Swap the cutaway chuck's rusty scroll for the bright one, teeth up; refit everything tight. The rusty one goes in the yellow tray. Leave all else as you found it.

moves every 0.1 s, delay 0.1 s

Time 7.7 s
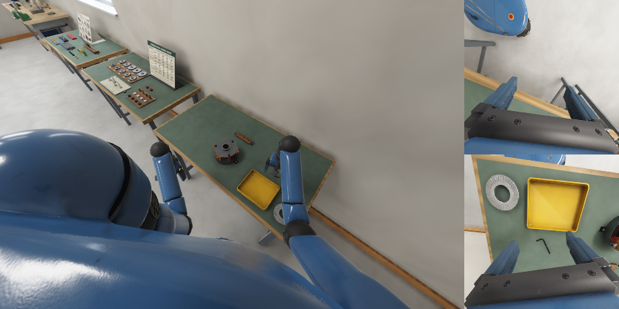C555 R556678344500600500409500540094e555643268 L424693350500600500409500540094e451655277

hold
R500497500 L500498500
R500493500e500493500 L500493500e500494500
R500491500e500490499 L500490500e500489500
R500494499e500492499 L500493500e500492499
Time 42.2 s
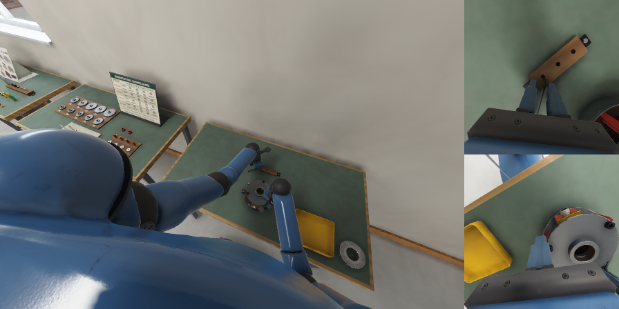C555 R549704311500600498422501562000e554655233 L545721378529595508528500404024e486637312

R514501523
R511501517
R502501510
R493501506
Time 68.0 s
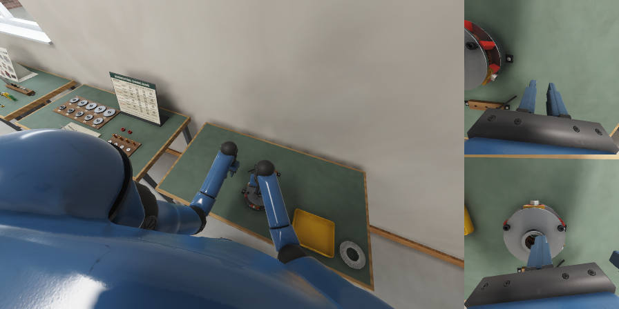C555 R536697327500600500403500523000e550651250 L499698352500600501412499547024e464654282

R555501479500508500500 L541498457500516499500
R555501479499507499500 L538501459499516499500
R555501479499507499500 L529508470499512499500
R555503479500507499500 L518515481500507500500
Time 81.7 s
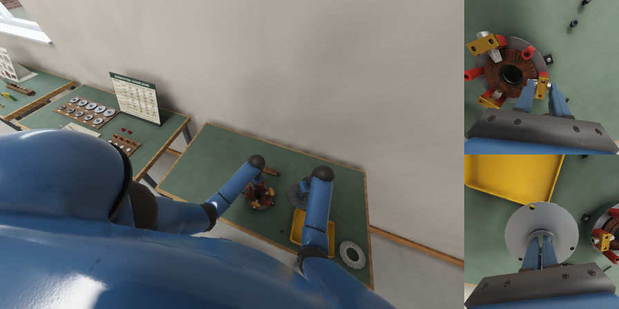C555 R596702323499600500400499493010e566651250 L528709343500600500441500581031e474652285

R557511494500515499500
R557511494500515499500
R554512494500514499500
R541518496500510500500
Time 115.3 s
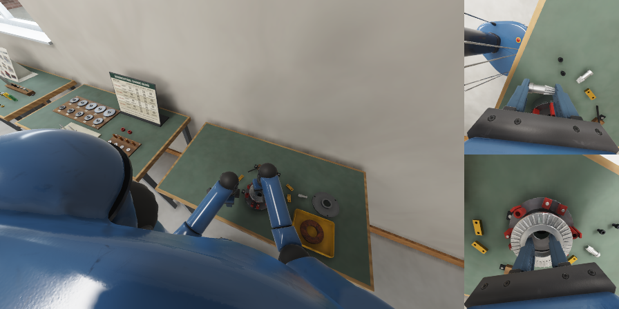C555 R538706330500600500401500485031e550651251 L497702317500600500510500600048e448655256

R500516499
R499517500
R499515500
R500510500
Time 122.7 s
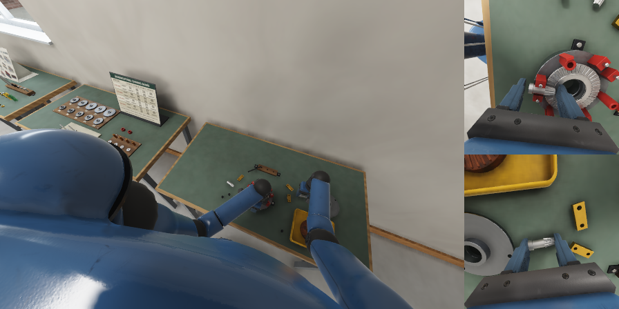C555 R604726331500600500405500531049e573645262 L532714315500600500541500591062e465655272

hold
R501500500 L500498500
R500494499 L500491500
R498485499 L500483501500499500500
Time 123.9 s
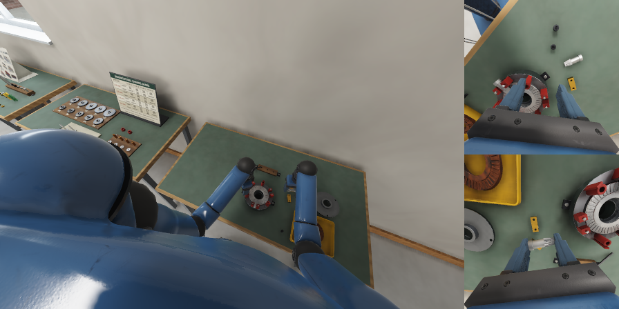C555 R577702331501600500400501508049e562650253 L514702337501600500464500593062e464655275

R448499500500488501500 L467516537501460501500
R455505500500490500500 L476528528501470500500
R472510500500493500500 L487528515500484500500
R488513500 L495521505500495500500
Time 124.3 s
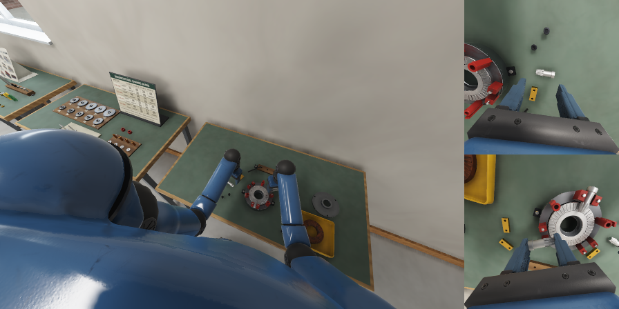C555 R555702331501600500400501490049e555651252 L501710352501600499421501561062e464654281

R498509500 L500511500501499501500
hold
L501500499
hold
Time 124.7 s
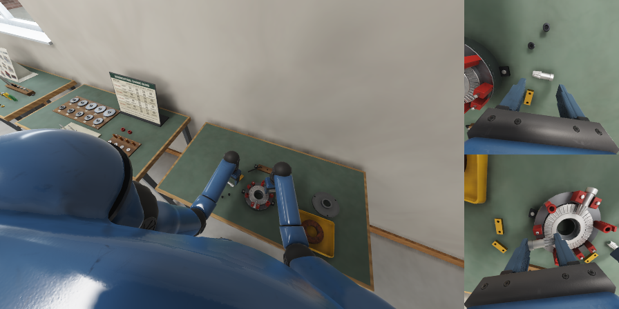C555 R554706331500600500401500489049e554651251 L500714353500600500420500559062e464654281

R499499500
hold
R499499500
L499500501
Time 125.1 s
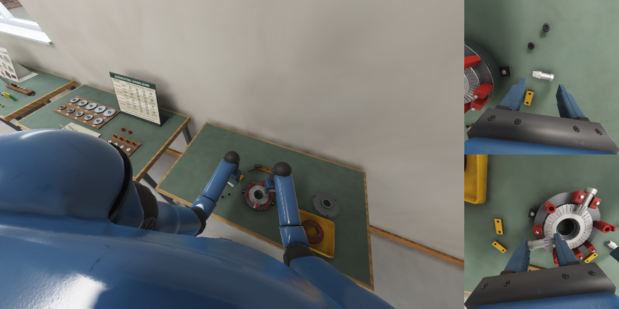C555 R554705331500600500401500489049e554651251 L500714352500600500420500560062e464654281

R500499500
hold
hold
R499504500 L499506497500501500500
R500508500 L497513495
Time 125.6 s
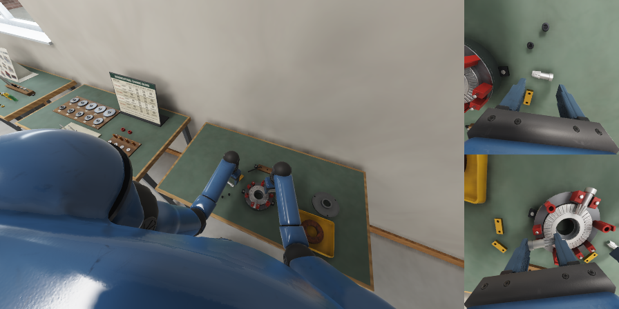C555 R554705332500600500401500489049e554651252 L500714353500600500420500560062e464654281

R500509500 L496519495500501500500
R500508500 L497521496
R500509500 L498518498
R500510500 L499513499
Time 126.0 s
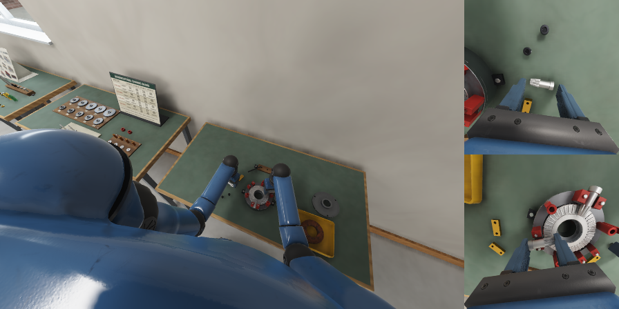C555 R554709332500600500401500489049e554651252 L498722351500600500421500561062e463654280

R500509500 L500507500
R500507500
hold
hold
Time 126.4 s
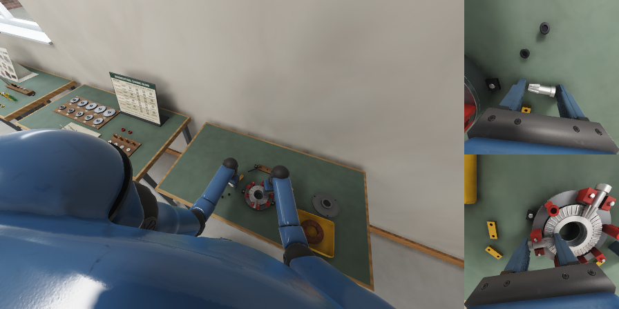C555 R554713332500600500401500489049e554651252 L498726351500600500421500561062e463654280

L500500500500501500460
L500500500500501500460
L500500500500500500460
hold
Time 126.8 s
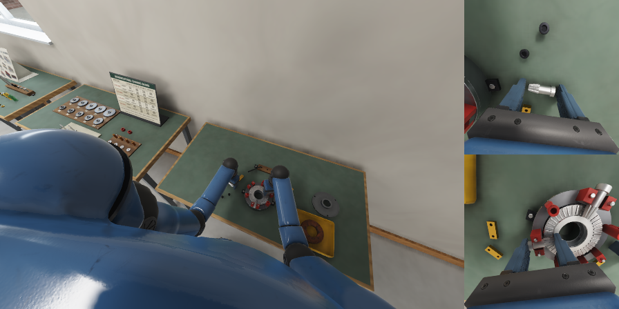C555 R554713332500600500401500489048e554651252 L498726351500600500421500561062e463654280

L500499500500500500460
L500499500500500500490
L500500500500500500490
L500500500500500500490
hold
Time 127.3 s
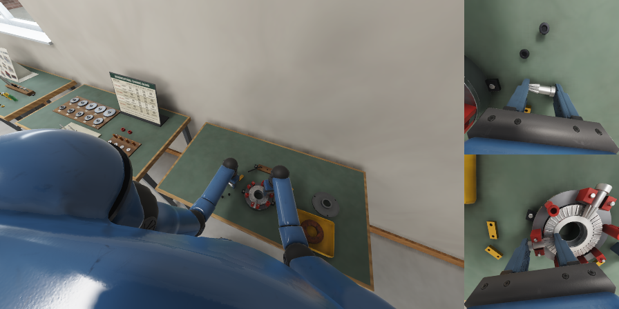C555 R554713332500600500401500489048e554651252 L498726351500600500421500561048e463654280

hold
hold
hold
R500501500500500500514
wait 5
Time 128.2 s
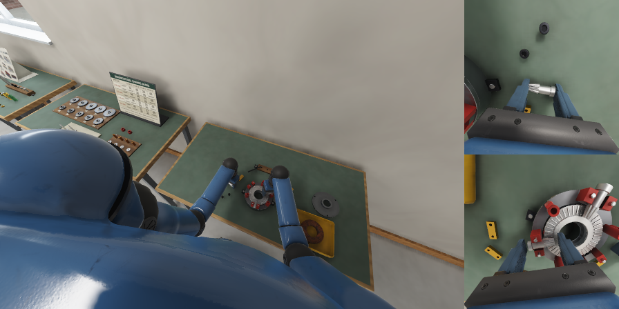C555 R554713332500600500401500489062e554651252 L498726351500600500421500561048e463654280

R500496499 L500495500
R500489499 L500488500
R501481501500499500500 L500476500
R504473502500497500500 L500462499
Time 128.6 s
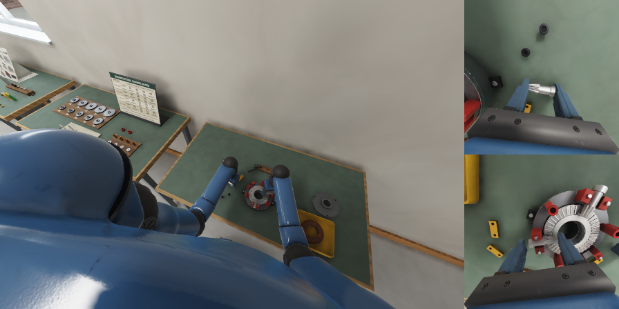C555 R554710332500600500401500489062e554651251 L498722351500600500421500561048e463654280

R515475507500493500500 L507455497500502500500
R531486514500486500500 L518456495499504500500
R543499520499481500490 L533466492499508500500
R549510524499478500500 L548481488500512500500
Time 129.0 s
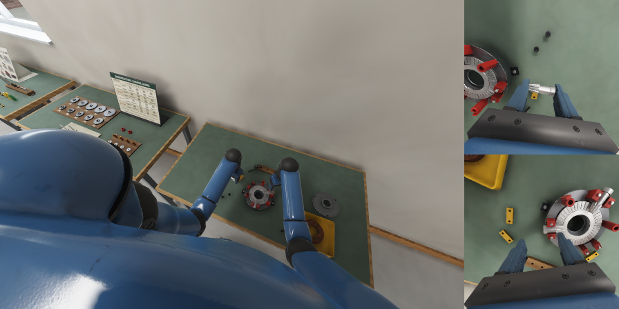C555 R564702336500600500404500474062e557649256 L504703350500600500424500565048e464654280

R547519523500479500475 L554495486500514500500
R541525519500481500500 L553502486499514500500
R531523514501485500478 L539507489499510499500
R520515509501490500500 L519513494500505499500
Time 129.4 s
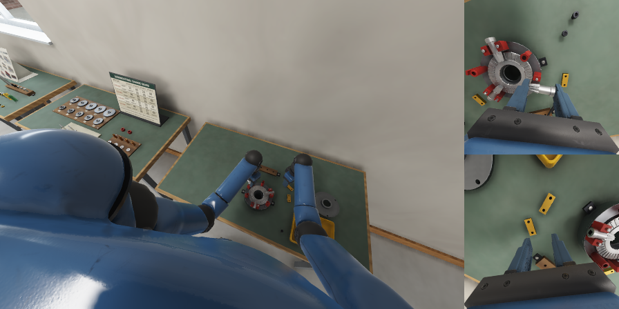C555 R582711345499600499416499446034e564643267 L526701343499600500439500579048e471652284

R509508505501495499500 L505512498
L500505499
R500500500
hold
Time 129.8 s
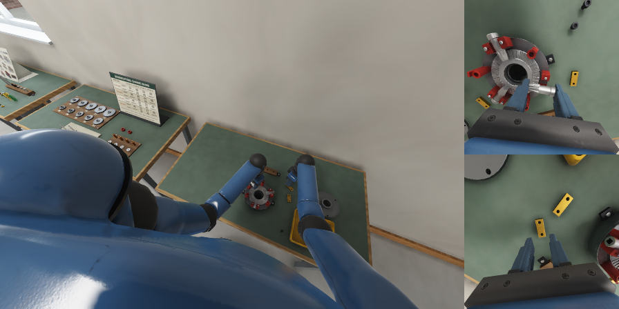C555 R587714347500600500420500440032e567640271 L529705342500600500441500580048e474652285

hold
R500500500
L500500500
R500500500 L500500500
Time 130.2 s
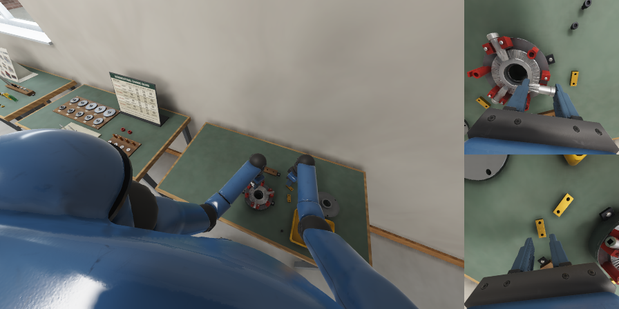C555 R587714347500600500420500440032e567640271 L529705342500600500440500580048e474652285

hold
hold
R502506497 L500503500
R504513495 L500508500
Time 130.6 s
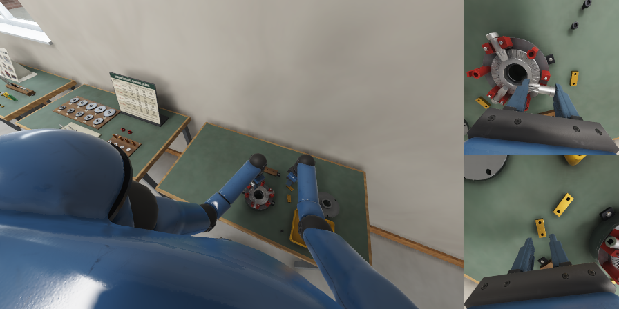C555 R587715347500600501420500440032e567640271 L529706342500600500440500580048e474652285

R504519494499501500500 L500509500
R503520495 L500508500
R501518497 L500509500
R500514499 L500510499
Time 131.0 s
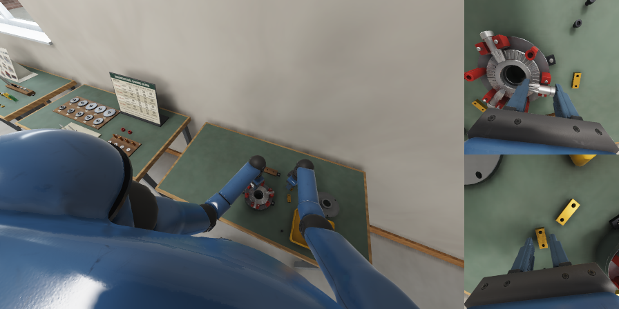C555 R589723345500600499419500441032e568639272 L529710342500600500440500580048e474652285

R500507500 L500509499
L500507500
hold
hold
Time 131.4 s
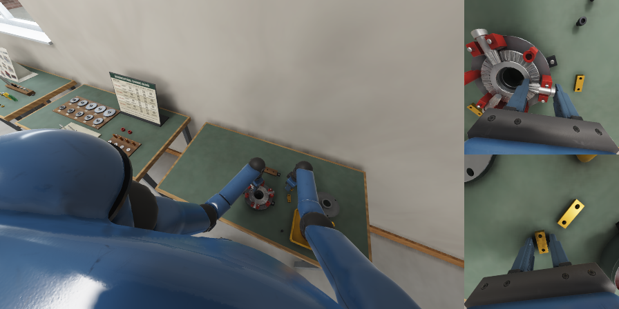C555 R589726345500600500419500441032e569638273 L529713342500600500440500580049e474652285

R500500500500500500468
hold
hold
hold
hold
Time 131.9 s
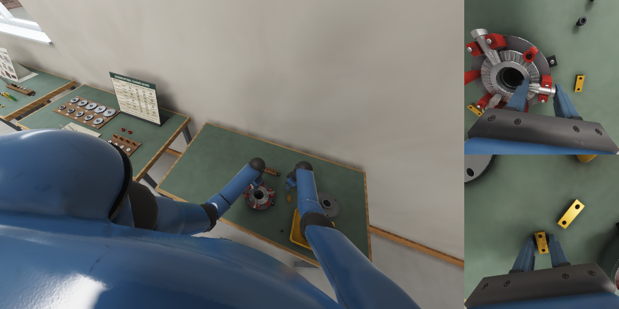C555 R589726345500600500419500441023e569638273 L529713342500600500440500580048e474652285

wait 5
L500501500500500500514
hold
hold
hold
hold
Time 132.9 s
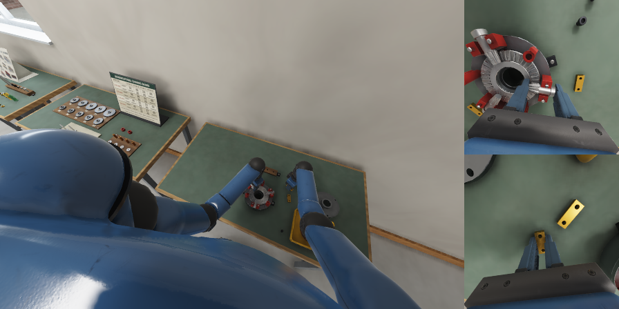C555 R589726345500600500419500441017e569638274 L529713343500600500440500580049e474652285

R500499500
R500495500 L500496499
R499488499 L500490499
R496478497500499500500 L499482500
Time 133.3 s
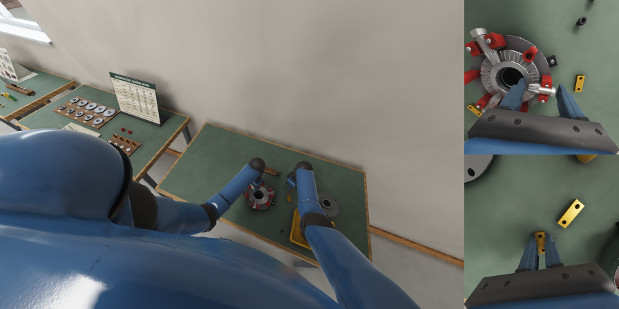C555 R589725345500600500419500441017e568639273 L529713342500600500440500580062e474652284

R490466494500497500500 L498475502
R480460489500495500500 L494476509500498500489
R469460483500492500500 L486483521500494500500
R460467478500490500500 L479493532500491500475
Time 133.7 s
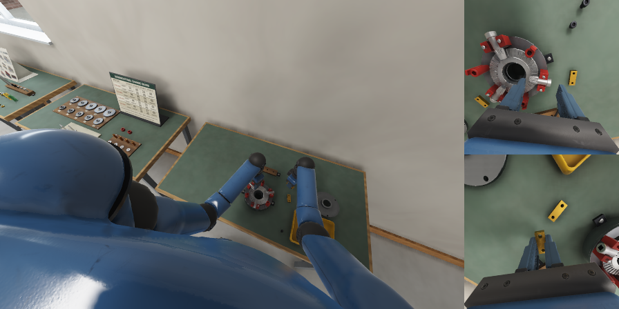C555 R584712343500600500422500438017e565644265 L528704344500600500439500580062e474652286

R453477475499488500500 L475502540500489500500
R450487473499486501500 L476512537500490500470
R448495472499486501500 L483524527500493500500
R447500472499486500500 L491527514
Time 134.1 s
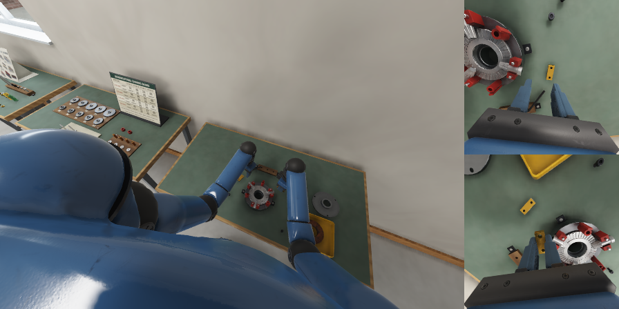C555 R565700332500600501434501425017e557650252 L518705360501600499428501570033e474649293

R448501471500486500500 L497521504501499501500
R450501471500487501500 L500512500
R453502474500488501500
R464506481499490501500
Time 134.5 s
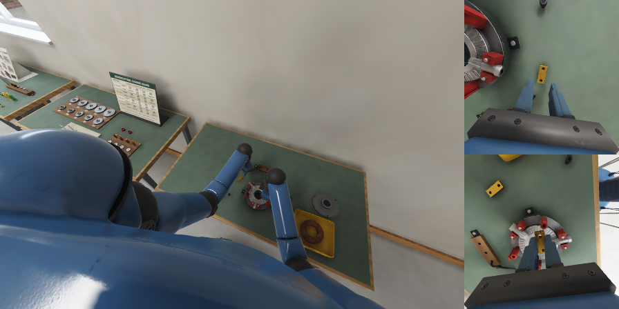C555 R542700320501600501451501413017e552654241 L516714364500600500426500567032e474648296

R481512490
R493512497
R498506500500499500500
hold
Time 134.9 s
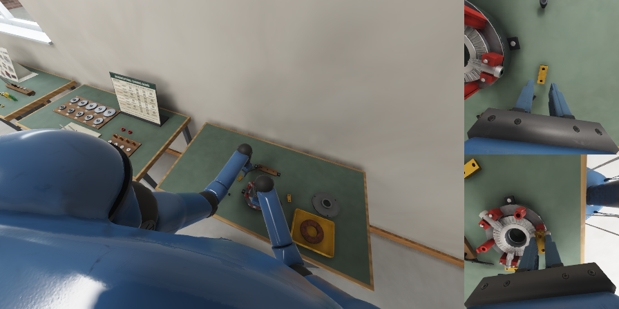C555 R532704314500600500459500409017e551654237 L516714364500600500426500567032e475649296

hold
hold
hold
hold
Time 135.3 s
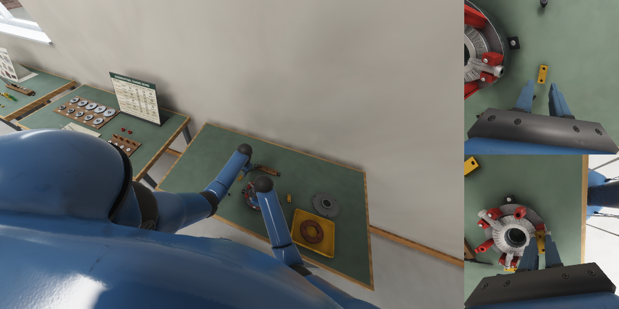C555 R532705315500600500460500408017e550654237 L516714364500600500426500567032e474649296

R500500500
L499500500
hold
hold
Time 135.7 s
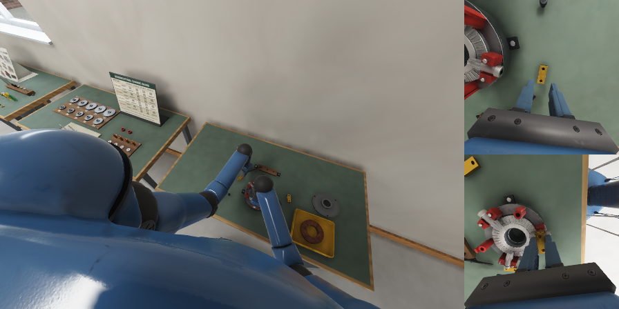C555 R532705314500600500460500408017e550654237 L516714364500600500426500567032e474649296

hold
R500503499 L498506498
R499506500 L497514496
R499507500 L496519495500499500500
R500506500 L496521495
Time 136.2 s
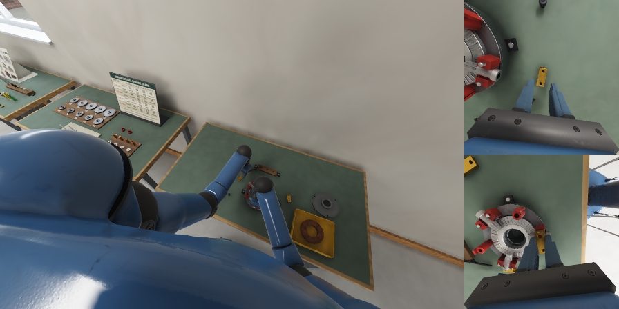C555 R531706314500600500460500408017e550654237 L515717363500600500426500567032e474649295

R500506500 L497518497
R500505500 L499514499
R500503500 L500507500
hold
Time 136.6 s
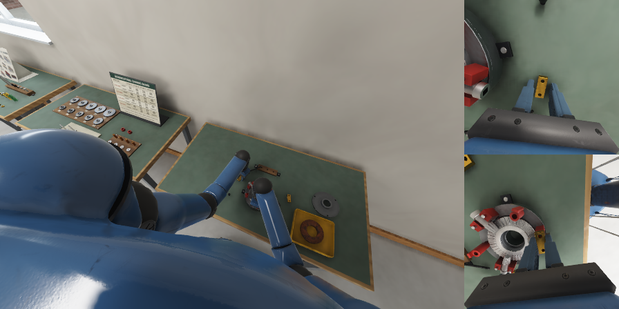C555 R531709315500600500460500408017e551654237 L514725362500600500425500567032e474649295

hold
L500500500500500500468
hold
hold
hold
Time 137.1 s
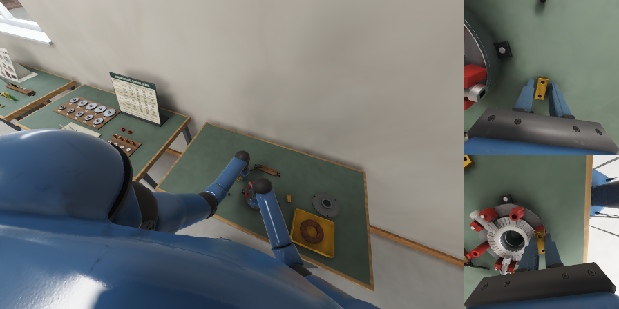C555 R531709315500600500460500408017e550654237 L514726362500600500425500567028e474649295

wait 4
R500501499500500500515
hold
hold
hold
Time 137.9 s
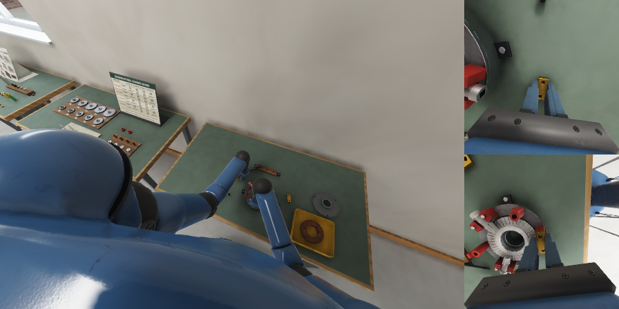C555 R531709314500600500460500408019e550654237 L514726362500600500425500567017e474649295

hold
R500499500
R500495500 L500496499
R501488500500501500500 L500490499
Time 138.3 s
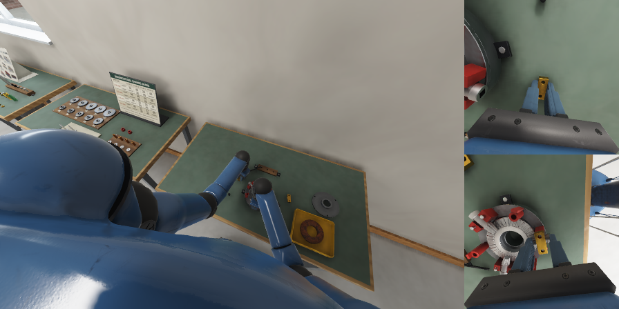C555 R531709314500600500460500408032e550654237 L514726362500600500425500567017e474649295

R508483503500506500500 L500481500
R521483507500515500500 L500469500
R535488511500525500500 L502460498500501500500
R549494515500535500500 L505457494500502500500
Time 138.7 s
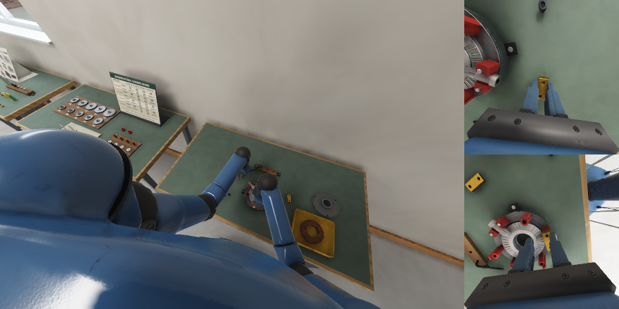C555 R538702316500600500445500416032e551654238 L514715361500600500426500567017e473650293

R557499517500540500500 L512464485499505500500
R558500518500541500500 L522476473499509500500
R558501519500541500500 L527488466500511500500
R559501518500542499500 L527497466500511500500
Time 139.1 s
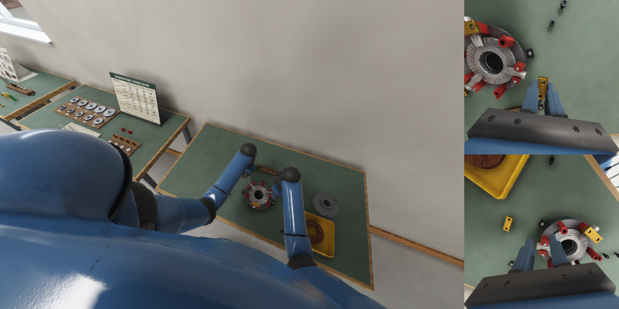C555 R562702324499600500407499462032e555653244 L521701353500600500433500574017e473651290

R552509515500537499500 L520505474499508500500
R539523512500528499500 L510510486499504500500
R524529508500518499500 L503510496500502499500
R510525504501508499500 L500505500
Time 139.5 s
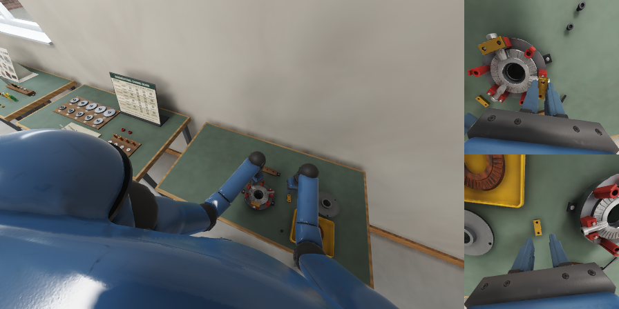C555 R583708330499600499401499512032e562650253 L528704344500600500441500581017e474652285

R501515501 L499501500500500500500
R499506499
L500499499
hold
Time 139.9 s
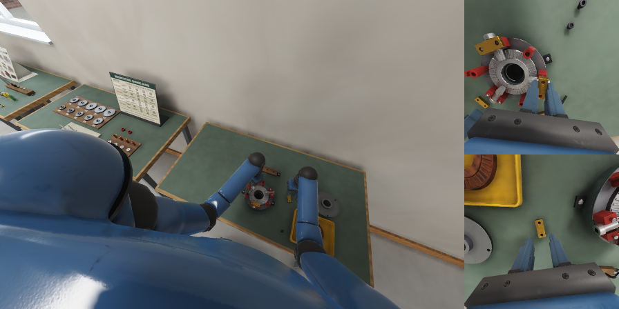C555 R585714331500600500401500516032e563650254 L528705343500600500441500581017e474652285

hold
R500500501
hold
hold
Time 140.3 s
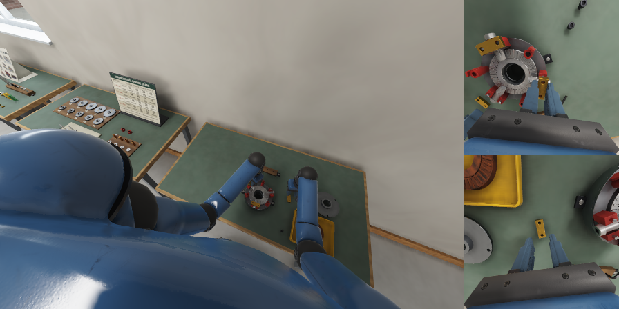C555 R584714331500600500401500516032e563650253 L528705343500600500441500581017e474652285

L500500500
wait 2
R499506497 L501502500
R499514494 L501505500
R499519493 L500507500
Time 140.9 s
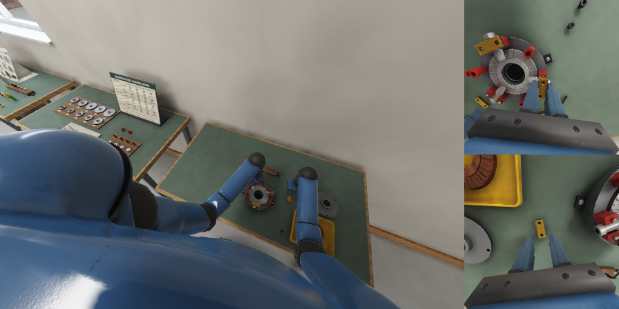C555 R584715330500600500401500516032e563650253 L528705344500600500441500581017e474652285

R499520494 L500506500
R499518495 L500506500
R500514498 L500506500
R501508500 L500506500
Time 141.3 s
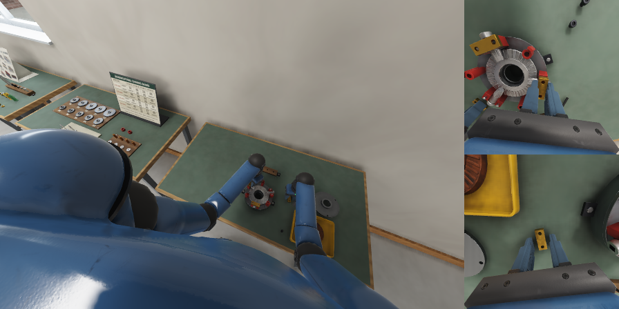C555 R584724328500600500401500516032e563650252 L529707344500600500441500581017e474652286

hold
hold
R499500500500500500468
hold
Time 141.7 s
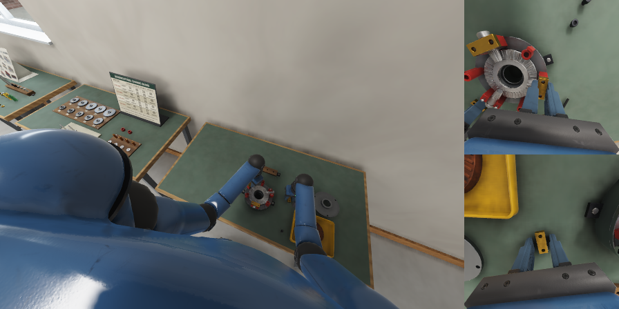C555 R584726328500600500401500516032e563650252 L528709344500600500441500581017e474652285

hold
hold
hold
hold
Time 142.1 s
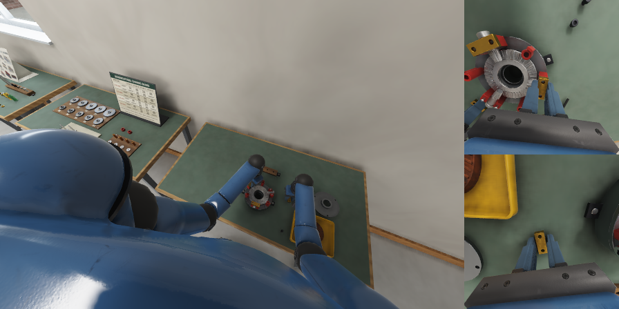C555 R584726328500600500401500516018e563650252 L528709344500600500441500581017e474652285

hold
hold
L500501500500500500515
hold
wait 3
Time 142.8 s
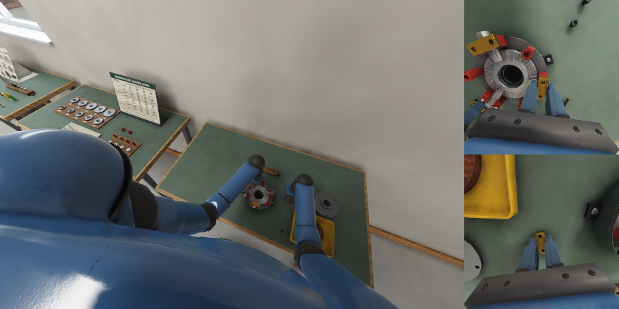C555 R584726328500600500401500516017e563650252 L528709344500600500441500581028e474652285

hold
R500496500 L500496500
R500489500 L500489500
R500478500 L494484498500498500500
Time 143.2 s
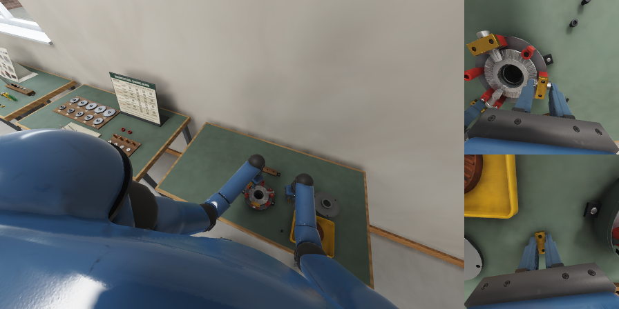C555 R584725328500600500401500516017e563650252 L528708344500600500441500581032e474652285

R500465499 L483483495500494500500
R494457500499499500500 L469487491500489500500
R485456502499496500500 L456494487500485500500
R471464504500492500500 L448503485500482500497
